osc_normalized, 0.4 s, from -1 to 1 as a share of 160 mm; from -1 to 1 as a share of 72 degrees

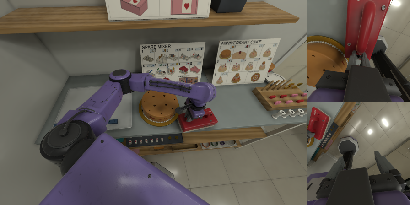R 341 -319 375, 0 0 -100, 0 -100 0, 94. L 440 17 94, 1 0 -100, -73 -68 -1, 17. Base. Head 31 55. Camera 112 37 624, 49 29 -82, 52 -86 0

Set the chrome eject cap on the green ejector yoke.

[0.000, 0.000, 0.000, 0.000, 0.000, 0.000, -1.00, 0.000, -0.001, -0.018, 0.000, 0.000, 0.000, 1.00, 0.000, 0.000, 0.000, 0.000, 0.000]
